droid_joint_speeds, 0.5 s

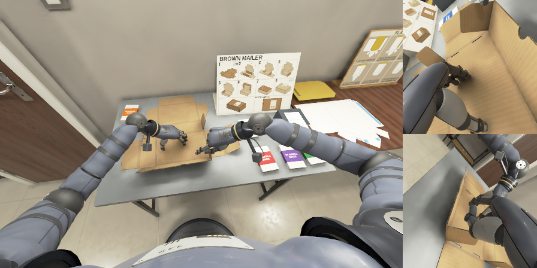R joints 42 52 -63 116 81 -47 -44, 426 -85 92, 19 17 -97, 0 98 17, 0, tips 33 78 95, 29 110 121, 5 40 64, -10 38 59, -22 37 54. L joints 33 27 -42 89 65 -70 -44, 510 83 16, 1 0 -100, -21 98 0, 87, tips 15 3 124, 21 -97 126, 4 -101 124, -12 -100 122, -27 -98 105. Torso joints 726. Base. Head -6 54. Camera 119 -7 628, 59 -6 -81, -11 -99 0

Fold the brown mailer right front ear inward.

[-0.20, 0.03, -0.08, 0.01, -0.15, 0.18, -0.06, 1.00, 0.000, 0.000, 0.000, 0.000, 0.000, 0.000, 0.000, 0.000, 0.000, 0.000, 0.000, 0.000, 0.000, 0.000, 0.000, 0.00, 0.00, 0.00, 0.00, 0.00, 0.00, 0.00, 0.07, 0.000, 0.000, 0.000, 0.000, 0.000, 0.000, 0.000, 0.000, 0.000, 0.000, 0.000, 0.000, 0.000, 0.000, 0.000, 0.000, 0.000, 0.000, 0.000, 0.00, 0.00]
